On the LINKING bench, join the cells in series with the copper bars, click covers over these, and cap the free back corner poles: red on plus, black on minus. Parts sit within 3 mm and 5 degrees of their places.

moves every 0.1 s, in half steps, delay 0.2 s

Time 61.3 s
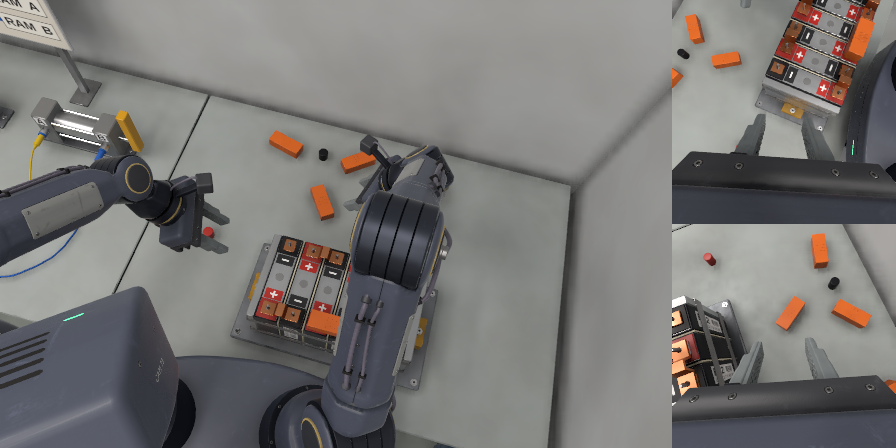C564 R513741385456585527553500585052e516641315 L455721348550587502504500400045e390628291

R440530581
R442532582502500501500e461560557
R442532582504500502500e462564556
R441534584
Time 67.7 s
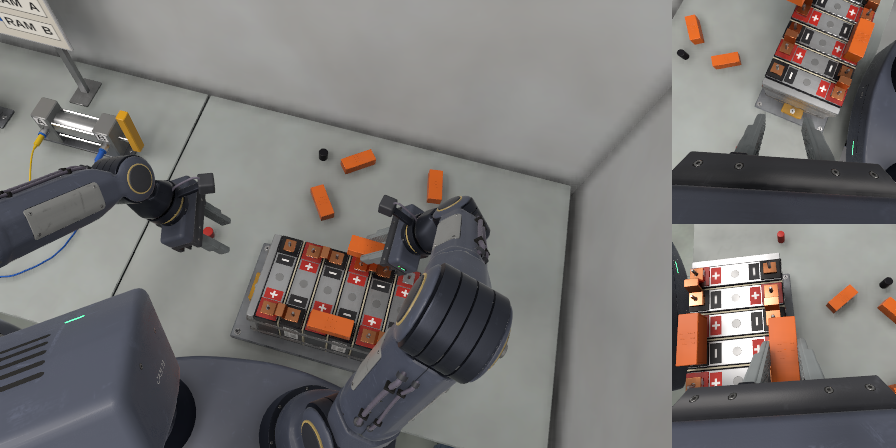C564 R522732344447583516528500596031e530629283 L456721348550587502504500400045e390628291

hold
hold
hold
hold
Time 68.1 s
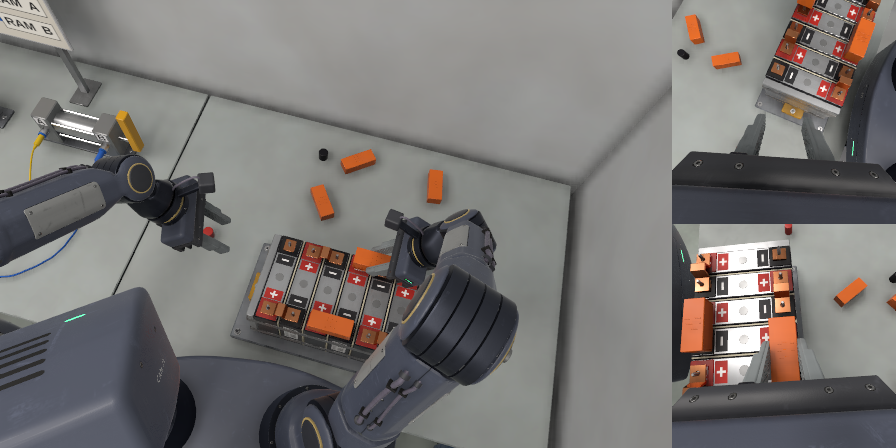C564 R523735342447583515527500596031e531629283 L456721348550587502504500400045e390628291

hold
R498500499
R497500501
hold
hold
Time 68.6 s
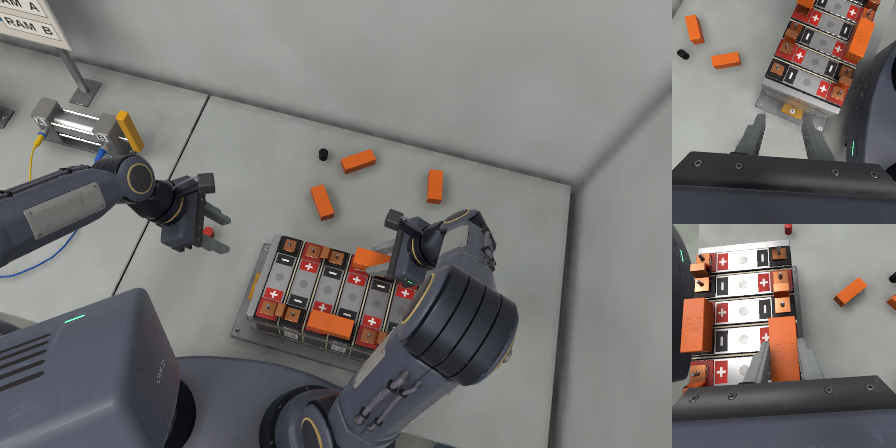C564 R523735342447583515527500596031e530629284 L456721348550587502504500400045e390628291

hold
R499506497
R498516499
R498524499
R500528500
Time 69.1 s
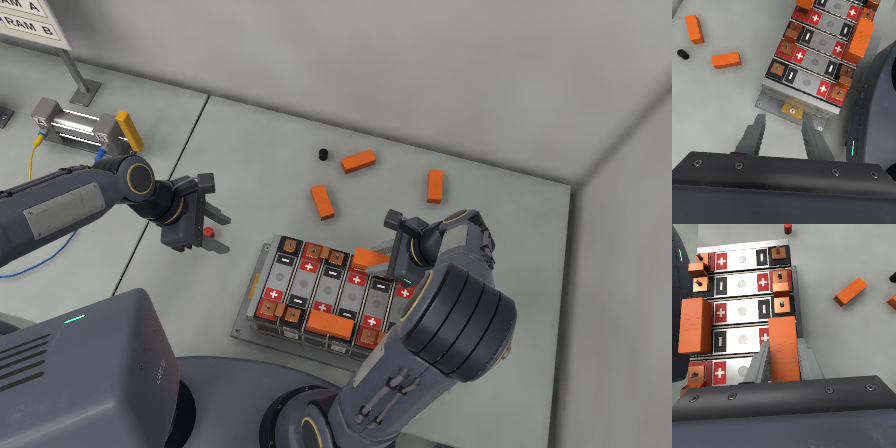C564 R523737342447583515527500596031e530630286 L456721348550587502504500400045e390628291

R499528497
R497526497
R496518498
R496518498
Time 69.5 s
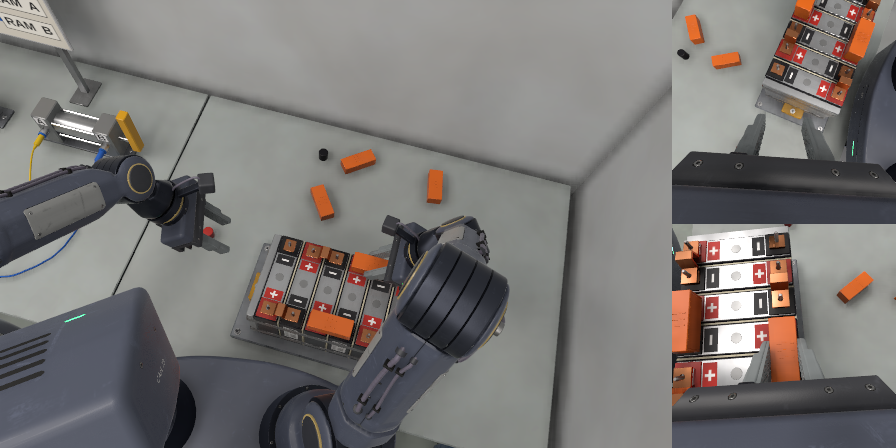C564 R523742342447583515527500596031e530631291 L456720348550587502504500400045e390628291

hold
R496518498499500497500
hold
hold
R496510498
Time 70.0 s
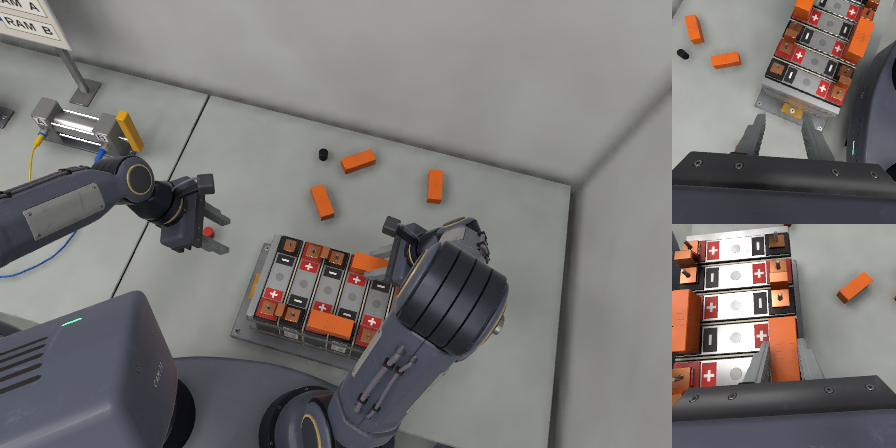C564 R523742342446583516527499596031e530631291 L456721347550587502504500400045e390628292

R499504497498500499500
R499500497
R499496497
R499496497500500500500
hold
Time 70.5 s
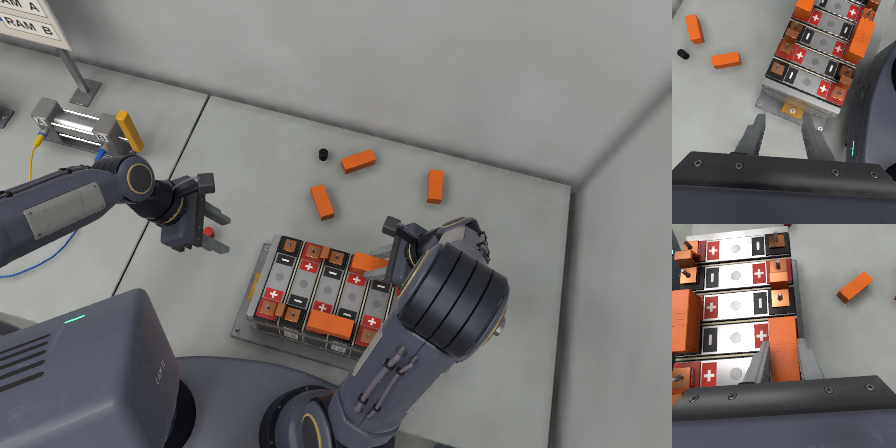C564 R523742342446583516527500596031e530631291 L456721348550587502504500400045e390628291

hold
hold
R501496498500500500512
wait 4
R499498497
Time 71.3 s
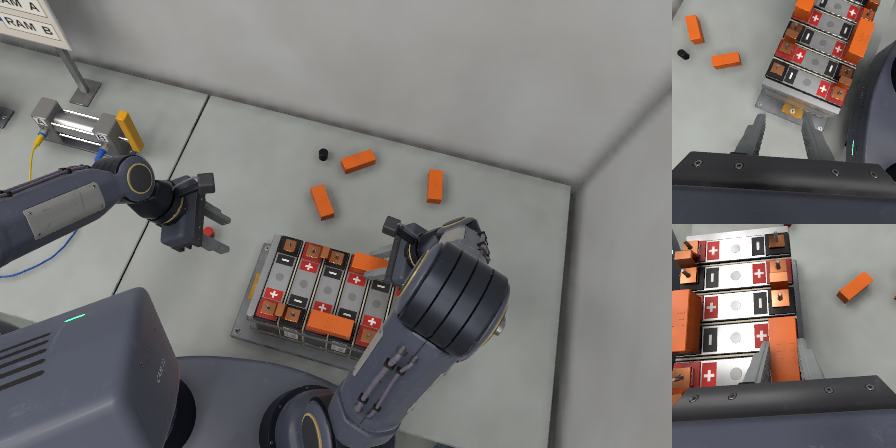C564 R523741342446583516527499596042e530631291 L456720348550587502504500400045e390628291

R499486497500500500509 L508504508500498500507
R499464497 L520512524501496498500
R505450509500506500500 L537522541501494498500
R515452526500518500500 L552530556501492498500
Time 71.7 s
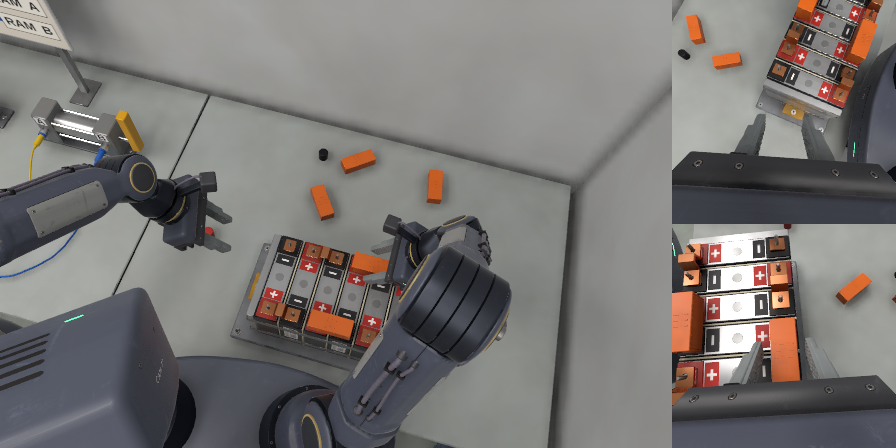C564 R523738342446583516527500596052e531630287 L458722350550587503505500400045e392628294

R527464544498528499500 L561534567499492497500
R538482559498532499500e487502525 L563536572501490498500
R543496568501534498500e485508548 L561536571501490498500
R544506570501536498500 L562536569502490496500
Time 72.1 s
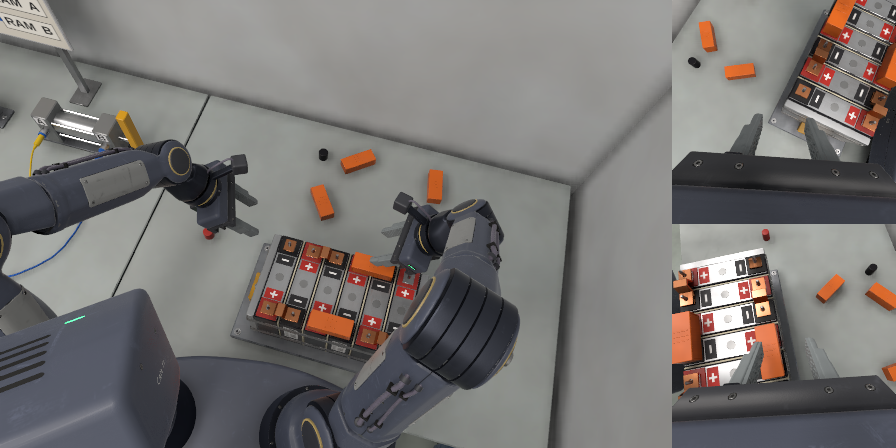C564 R529730351450583524544500590052e530629285 L471729364551586505511500401052e405631309

R547510569500538500500 L562536569502490496500
R546514567500536500500 L560536568501490498500
R546518567501536498500 L562536569501490498500
R544522566501536498500 L561536567503490497500
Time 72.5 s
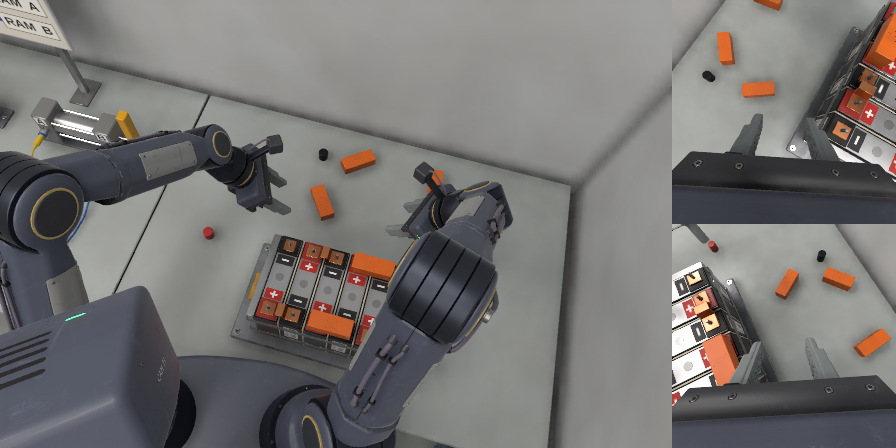C564 R539732367459584536567501575052e528633297 L484738379551585509518499402052e419639323

R542524565501536498500 L562536569503492497500
R543526563501536498500 L562536569502492496500
R544528562500536500500 L560538568501490498500
R544532562500536500500 L560540570501490498500
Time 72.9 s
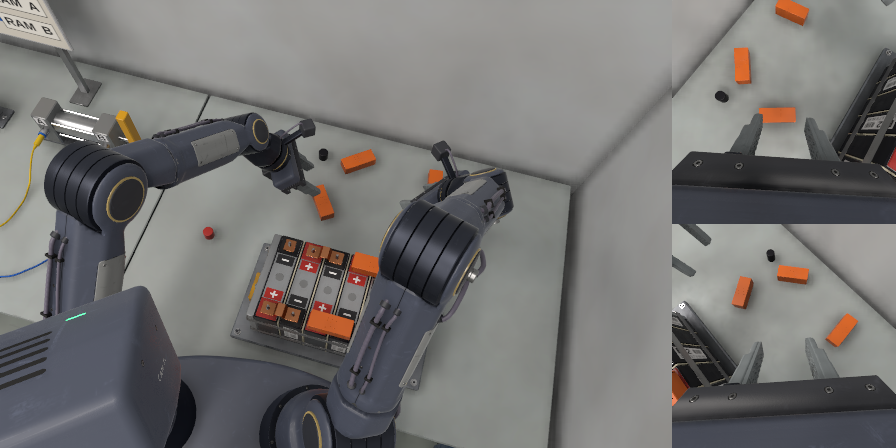C564 R548738381470584545584500555052e527638308 L498746394552585512524500403052e432651333

R541534558501536498500 L560538568503490497500
R541540558501538498500 L560540570503490497500
R538542555501536498500 L559540568502490496500
R536546550500536500500e487554557 L556542569502490496500
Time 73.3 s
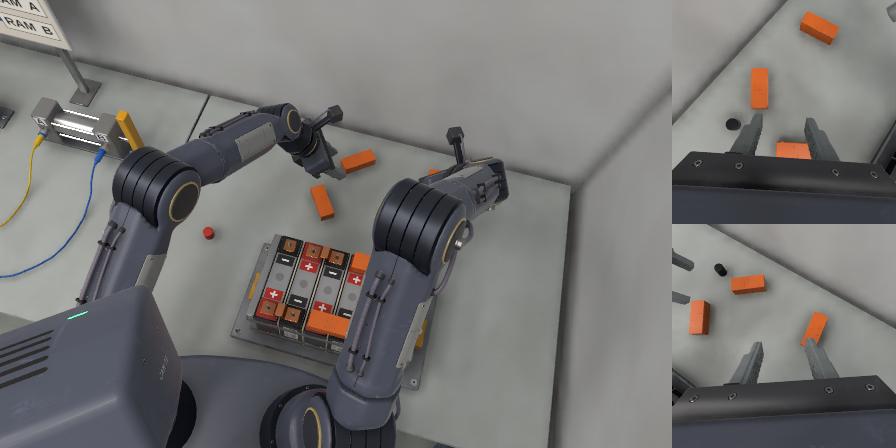C564 R558746395484584551596500530052e526647320 L512755410552584517531500405052e445668341

R533554546498536499500e485558557 L549540559503490499500
R530560538499536497500e490558550 L535534541503492499500
R522556526501534498500e489550541 L519522521502494496500
R512548514501530498500 L505510509
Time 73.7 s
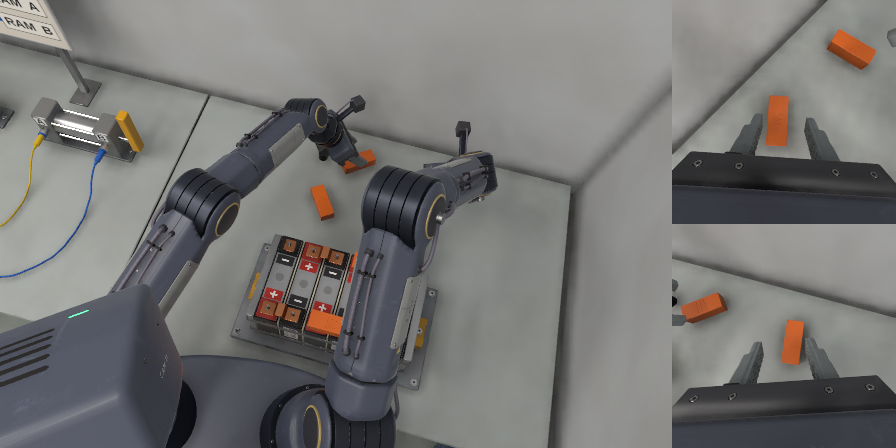C564 R566758405498585552600500503052e524658331 L523764422551584520537500407052e453692346

R506528502501520498500
R499512497500510500500
hold
hold
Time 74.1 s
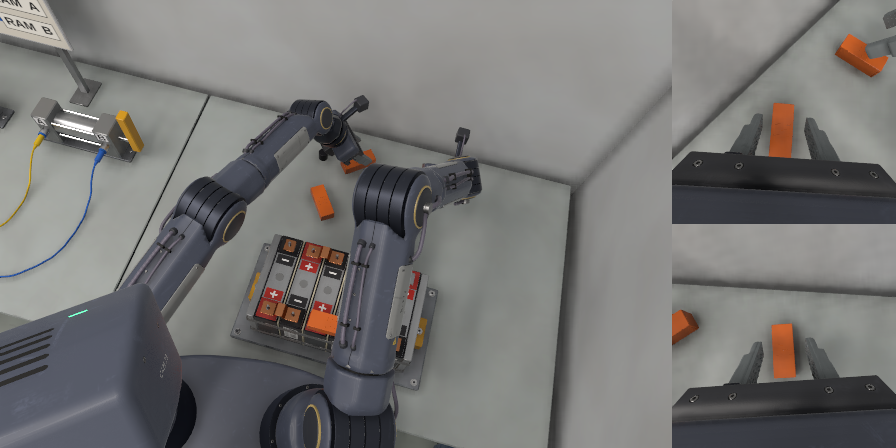C564 R568766407507585552599500487052e522663335 L524766423552583521538500408052e453695346

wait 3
R496496498 L495496496
hold
L495496496
hold
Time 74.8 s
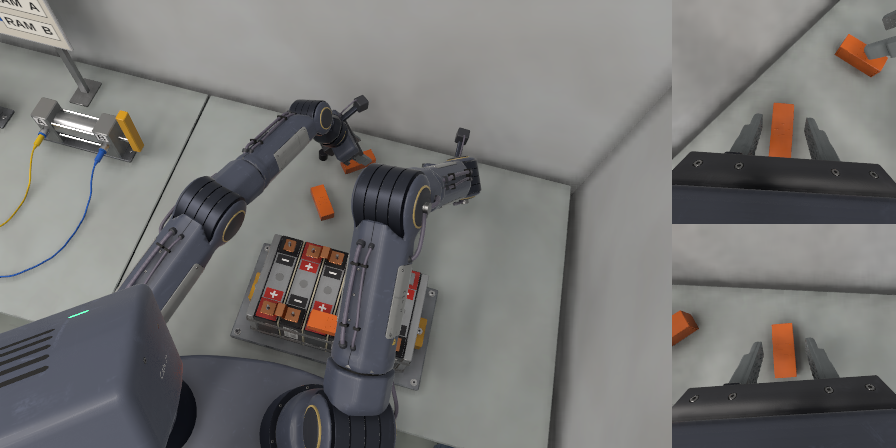C564 R568765407507585552599500487052e521663335 L523765423552583521538500408052e453695346

hold
L496518498
L494536498
L494544498
